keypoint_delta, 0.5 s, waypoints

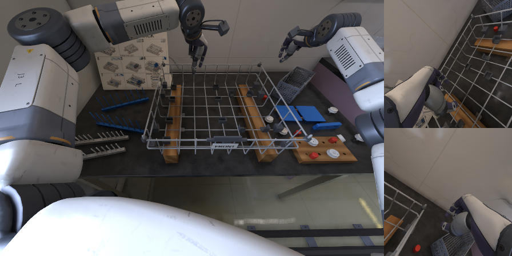R 414 276 632, 1 95 31, 1 -31 95, 5, tips 16 32 125, 16 61 125, 6 43 74, -10 40 66, -22 39 60. L 24 281 545, -12 99 -2, -41 -7 -91, 33, tips 15 -14 124, 15 -81 125, 6 -43 74, -9 -40 66, -21 -39 59. Base. Camera 513, 0 79 62, 100 0 0

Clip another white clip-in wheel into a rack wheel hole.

R506502500497501495498498504t500499500i500501500m500500500r500500500l500500500 L505500500497500495501501503t500500500i500500500m500500499r500500500l500500500 B532395406
